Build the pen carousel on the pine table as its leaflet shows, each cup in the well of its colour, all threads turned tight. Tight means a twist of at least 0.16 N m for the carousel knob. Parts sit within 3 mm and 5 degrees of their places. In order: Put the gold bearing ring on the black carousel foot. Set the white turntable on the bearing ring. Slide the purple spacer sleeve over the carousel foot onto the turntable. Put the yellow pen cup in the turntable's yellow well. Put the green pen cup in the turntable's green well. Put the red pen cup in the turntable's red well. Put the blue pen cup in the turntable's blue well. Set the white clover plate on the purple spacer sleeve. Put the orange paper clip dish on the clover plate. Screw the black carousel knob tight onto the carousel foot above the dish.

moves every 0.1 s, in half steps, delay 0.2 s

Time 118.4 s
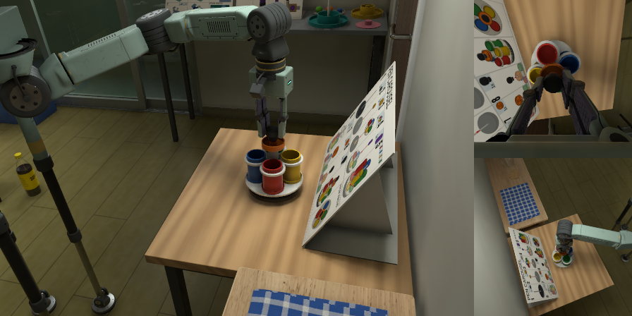C533 R515623460501600500423501564032e447579518

R500500500502604501500
R500500500502604501500
R500500500500604500500
R500500500500600500500
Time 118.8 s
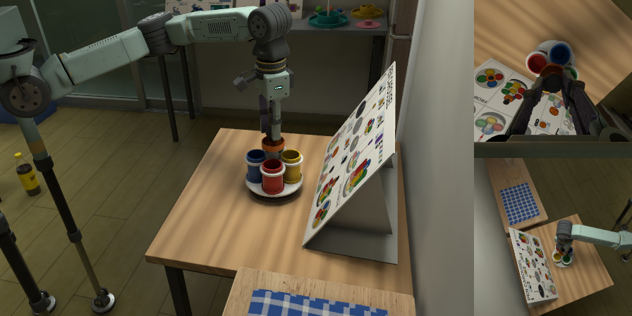C533 R515623460500600499502501600032e447580517

R500500500502560501500
hold
R500500500500504500500
hold
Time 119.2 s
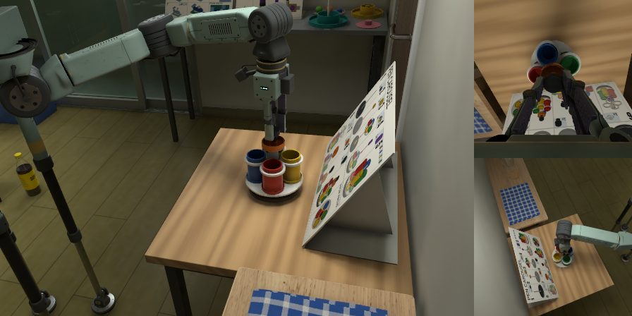C533 R515623460500600500548501588032e447581517

hold
R500500500500500500510
hold
hold
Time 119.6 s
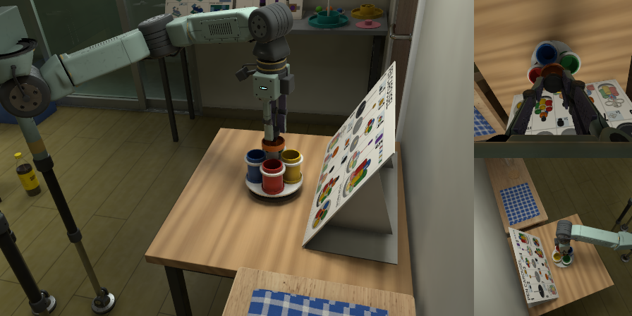C533 R515623460500600500549501587032e447581517

hold
R500500500500492500500
R500500500500454500500
R500500500500416500500e499504502
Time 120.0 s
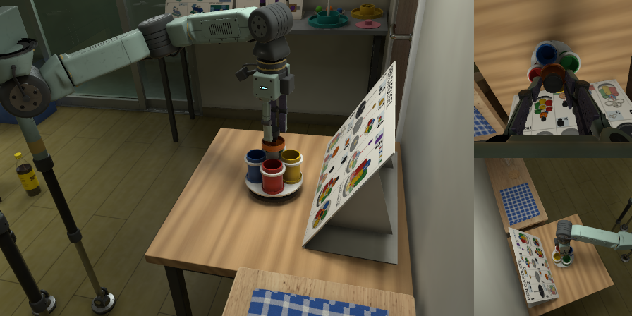C533 R515623460500600499548501588042e447581517

R500500500502400501500
R500500500502396501500
R500500500501396498500
R500500500501396498500
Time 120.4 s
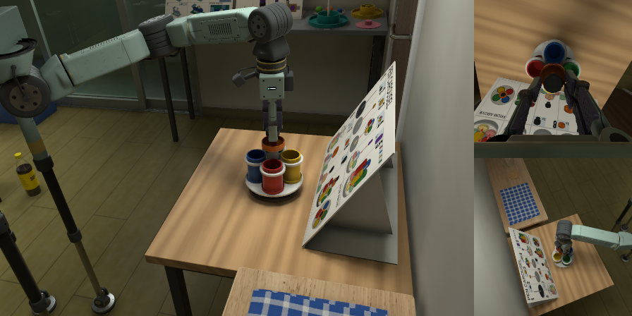C533 R515623460500600500477500597042e447581517

R501500502500396500500
R502500501500394500500
R500500500498394499500
R498500499498394499500
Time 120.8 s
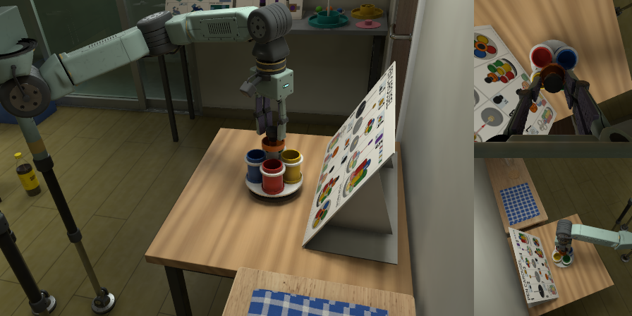C533 R515623460500600500419500559042e447579517

R499500502500396500500
R500500500500394500500
R500500500500394500500
R500500500500394500500
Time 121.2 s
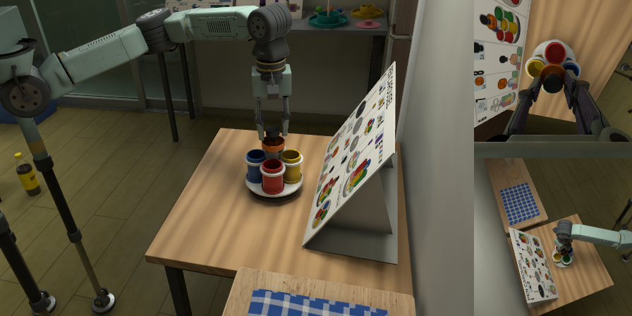C533 R515623460501600500404501474042e446577517

R500500500500396500500
R498500499500394500500
R498500499500394500500
R500500500500394500500
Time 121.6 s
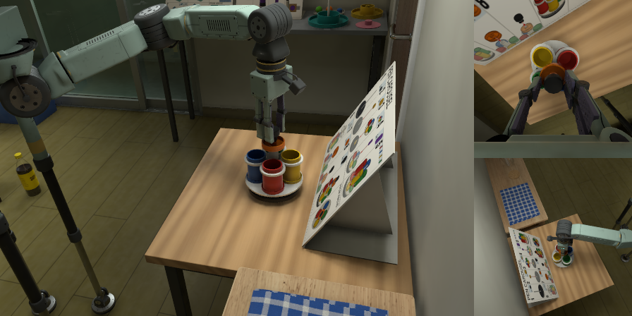C533 R515623460500600500444500417042e446575517

R500500500500394500500e499492498
R500498500500394500500
R500500500500396500500
R501500498500396500500
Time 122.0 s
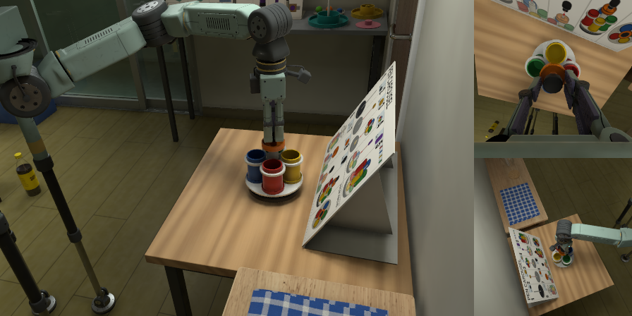C533 R515623460500600500531500405042e445573517

R501500498500396500500
R500500500500394500500
R500500500500394500500
R500500500500402500500
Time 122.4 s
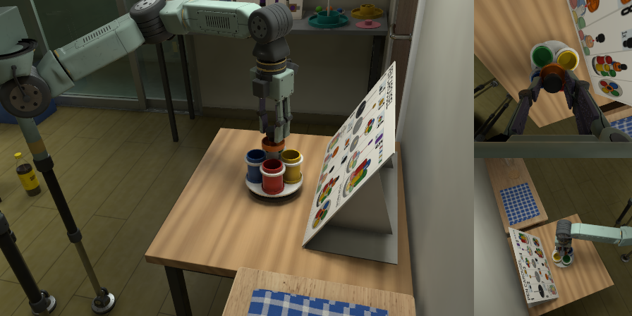C533 R515623460500600500585500448042e444569516

R500498500500438500500
R500500500500478500500
R500500500
R500500500500502500480
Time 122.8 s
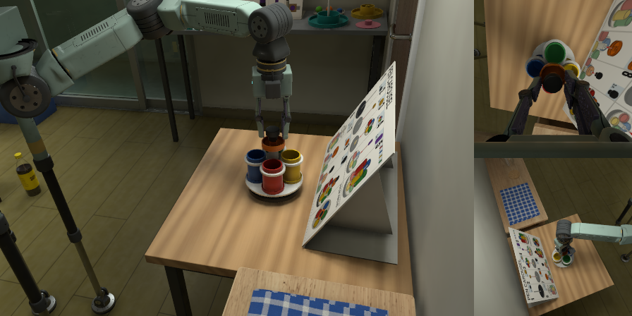C533 R515623460500600500600500502042e444567515

hold
hold
hold
hold
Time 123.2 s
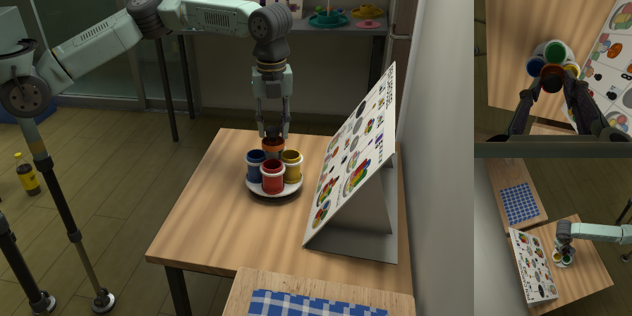C533 R515623460500600500600500502033e444567515

hold
R500500500500506500500
R500500500500542500500
R500500500500582500500
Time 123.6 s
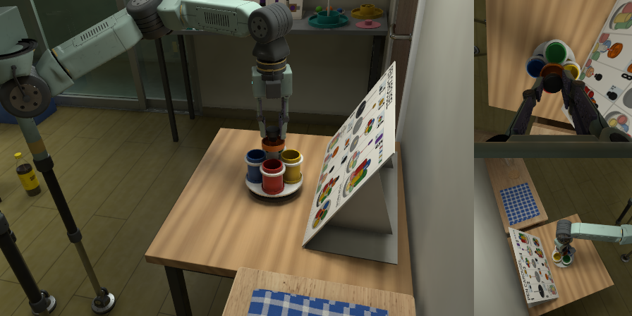C533 R515623460500600500600500500032e444567516

R500502500500600500500
R500502500500602500500
R500502500500602500500
R500502500500604500500
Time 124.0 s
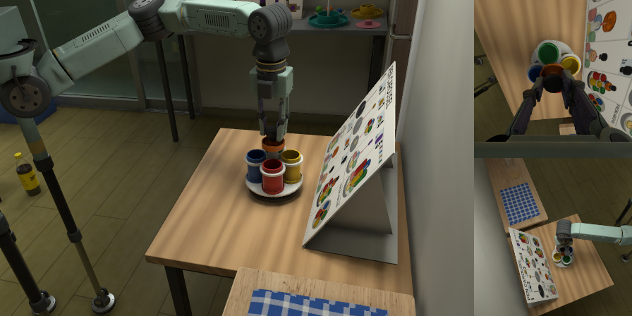C533 R515623460500600500583500444032e445570516

R500502500500602500500
R500502500500602500500
R500502500500602500500
R500502500500602500500
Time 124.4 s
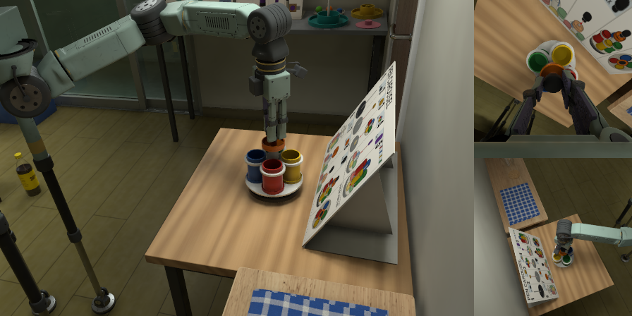C533 R515623460500600500518500402032e445573517

R502502501500604500500
R500504500502604501500
R500504500502604501500
R500504500500604500500
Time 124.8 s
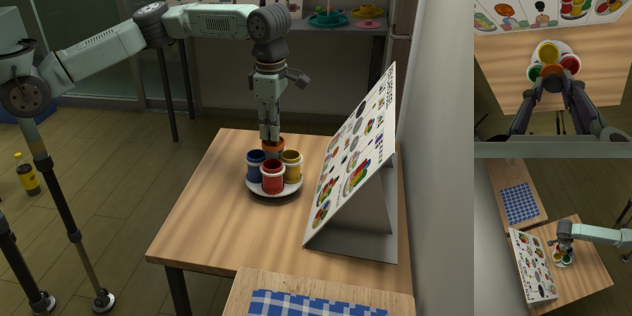C533 R515623460501600500444501417032e446575517

R500504500500604500500
R500504500500604500500
R500504500500604500500
R500504500502602501500
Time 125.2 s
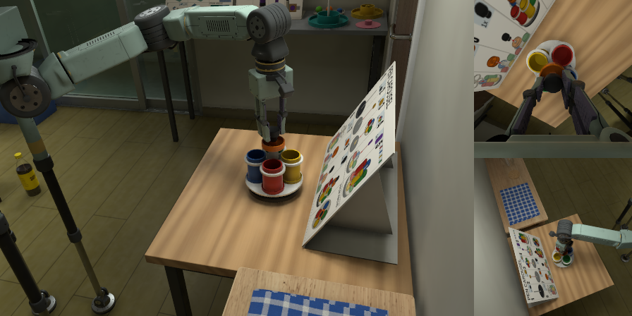C533 R515623460501600500402501482032e446577518

R501504498502604501500
R500504500500604500500
R500504500499602502500
R500506500499602502500
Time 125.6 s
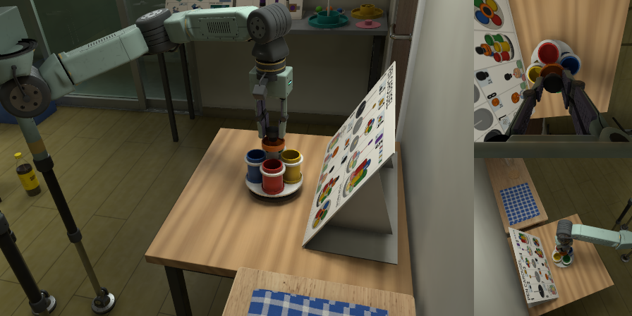C533 R515623460501600500424501565032e447579518

R500506500500602500500
R500506500502598501500
R500506500500582500500
R500506500500566500500
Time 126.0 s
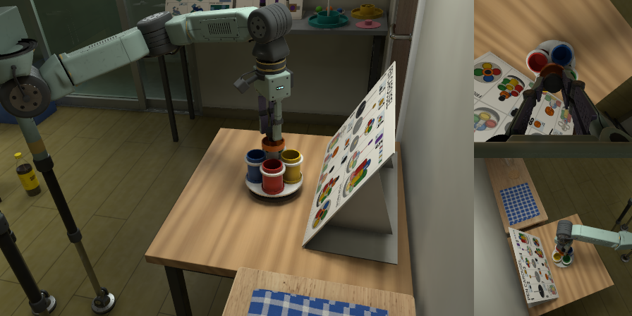C533 R515623460500600500491500600032e447581517

R500506500500558500500
R500504500500554500500
R500504500500534500500
R502504501500514500500
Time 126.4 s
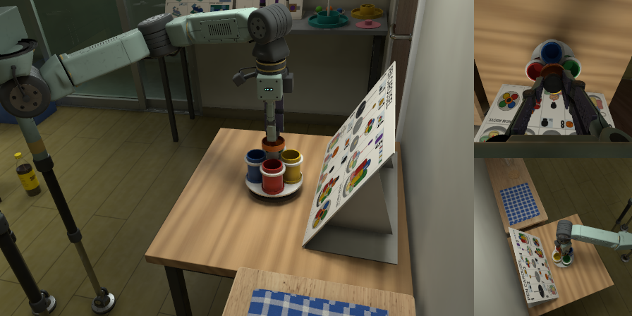C533 R515624460500600500534500594032e447581517

hold
hold
R502504501500502500510
hold
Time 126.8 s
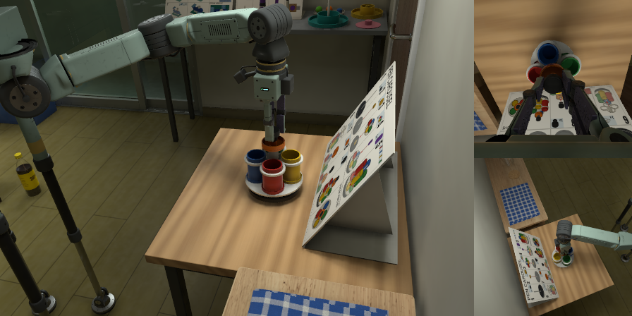C533 R515624460500600500540500592032e447581517

hold
hold
hold
hold
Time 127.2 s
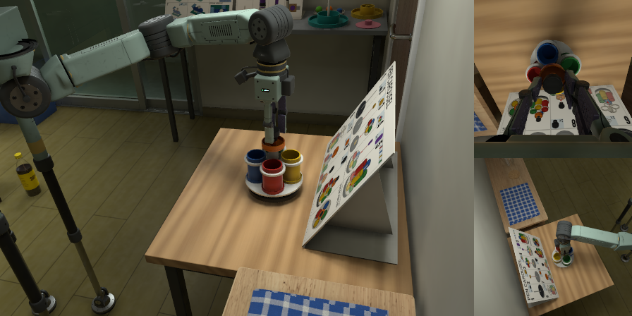C533 R515624460500600500540501592042e447582517

R500478500500498500507
R498456499500498500518
R485446500500490500500e492460500
R472452503502478501517e482456512
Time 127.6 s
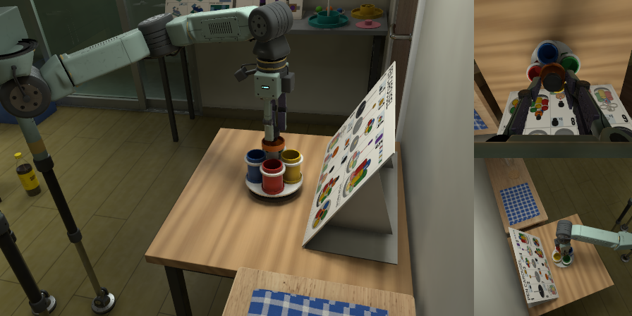C533 R514618460500600499539501592053e447579517

R463464506500468500500
R459476507500464500507
R456482508500464500500
R457484506499464502509
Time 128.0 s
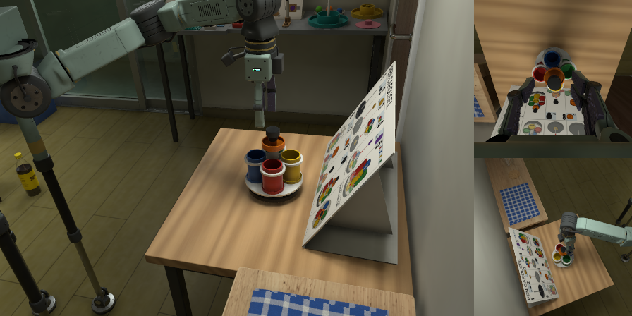C533 R507611461501600500519500598069e443572521

R457484506499464502500
R457484506499464502509
R457484506500464500500
R459486505500466500507
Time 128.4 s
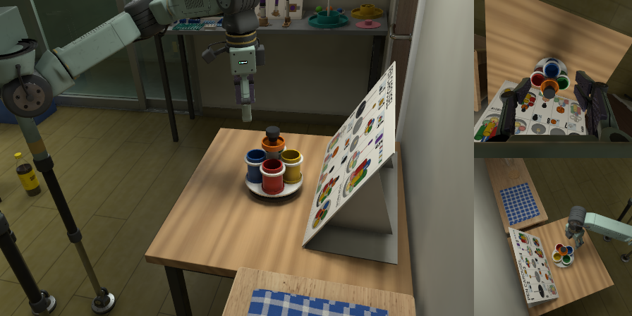C533 R496607463501600500487500599084e438569528

R465488505499470502500
R474490505499478502500
R482494503501486502500
R487496501499490502500
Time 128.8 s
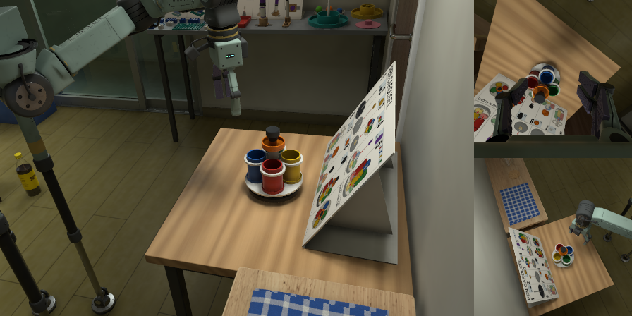C533 R489605464501600500467500595088e434566532

R492498500500494500500
R496498501
hold
hold
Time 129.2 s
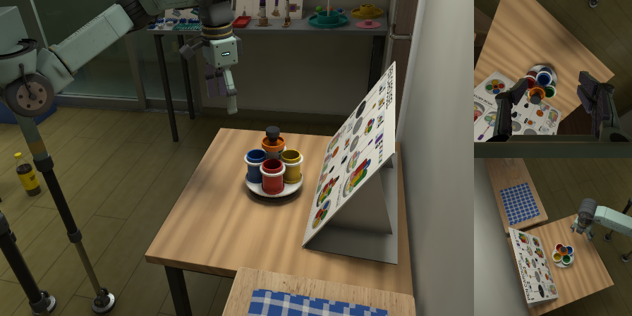C533 R488604464501600500464500593088e433565533

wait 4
R500500500500498500500
hold
hold
hold
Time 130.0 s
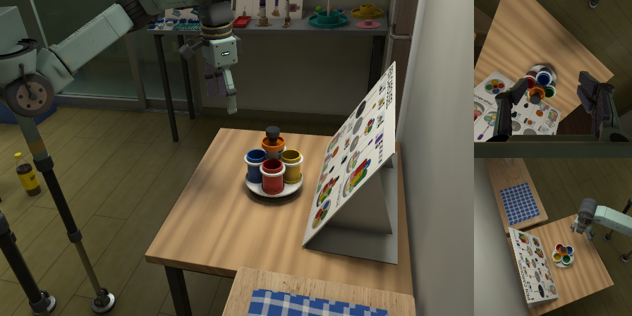C533 R488604464501600500463500593088e433565533

hold
hold
hold
hold
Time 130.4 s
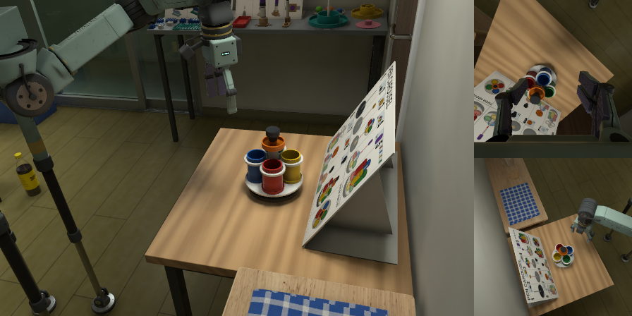C533 R488604464501600500463500593088e433565533

hold
hold
hold
hold
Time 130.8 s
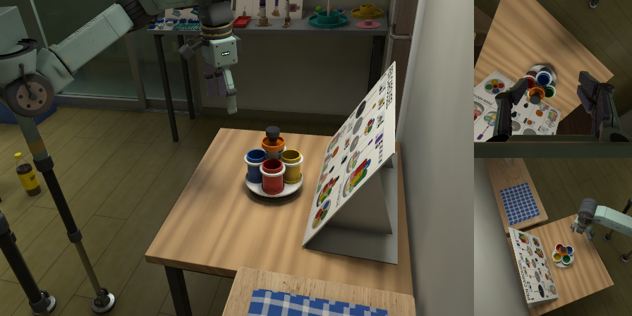C533 R488604464501600500463500593088e433565533

done
